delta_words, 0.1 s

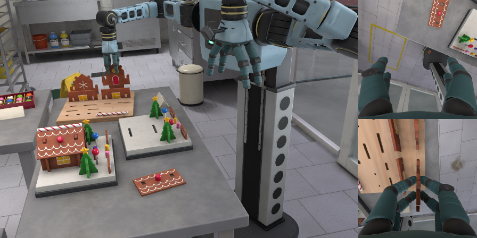R -306 432 1499, -1 100 0, -4 0 100, 1, tips 18 -7 132, 19 10 132, -19 9 131, -19 -8 131. L 119 262 824, 0 100 0, -56 0 83, 112, tips 19 66 131, 19 -66 131, -19 -66 131, -19 66 131. Base. Camera 563, -2 41 91, 100 4 0

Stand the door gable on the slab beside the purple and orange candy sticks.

R right 20 up 43 near 39 cw 11 close 1t500515493i500478489m500480490r500517491 L right 0 tipaway 0 B500500500
